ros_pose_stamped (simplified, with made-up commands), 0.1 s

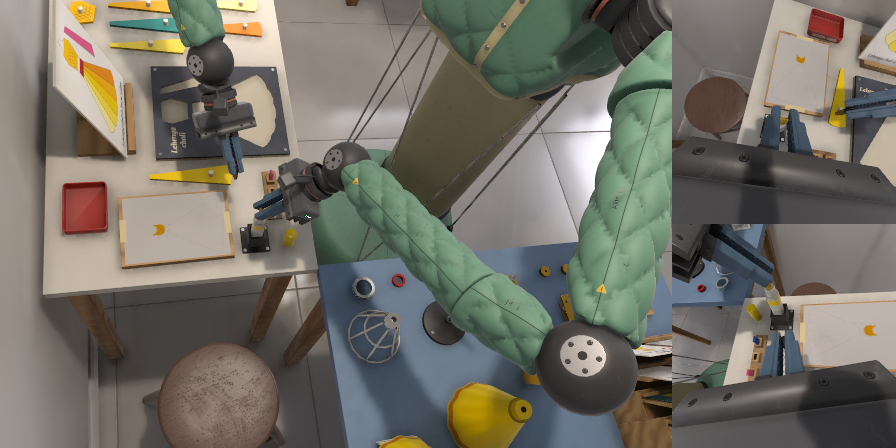R 601 -110 139, 20 74 -64, 97 -26 -1, 5. L 618 -1 152, 57 -31 -76, -48 -88 0, 11. Camera 986 332 1171, -41 -20 -89, -76 61 22
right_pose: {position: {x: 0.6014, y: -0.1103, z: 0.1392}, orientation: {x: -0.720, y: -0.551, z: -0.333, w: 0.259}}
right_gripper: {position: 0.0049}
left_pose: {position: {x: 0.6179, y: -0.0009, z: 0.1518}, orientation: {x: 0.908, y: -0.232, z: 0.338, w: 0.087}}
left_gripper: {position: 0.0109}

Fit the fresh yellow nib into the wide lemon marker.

right_pose: {position: {x: 0.6016, y: -0.1104, z: 0.1392}, orientation: {x: -0.720, y: -0.551, z: -0.333, w: 0.259}}
right_gripper: {position: 0.0002}
left_pose: {position: {x: 0.6176, y: 0.0000, z: 0.1465}, orientation: {x: 0.908, y: -0.233, z: 0.339, w: 0.087}}
left_gripper: {position: 0.0000}
